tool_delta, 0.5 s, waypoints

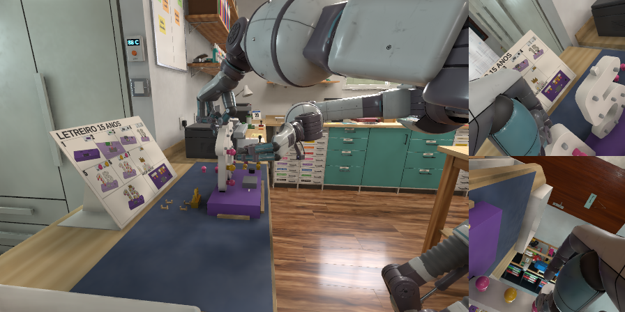R 22 170 628, -98 19 6, -6 0 -100, 13, tips 21 35 153, 23 82 154, 8 54 93. L -56 106 657, -1 100 0, 85 1 -53, 0, tips 30 -55 100, 26 -59 153, 8 -55 93. Base. Camera 354, 0 27 96, 100 0 0

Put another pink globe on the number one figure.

R502500489499500500501t501500500i500500500m500500499 L501501499500500500500t500500500i501505498m500500500 B500500500
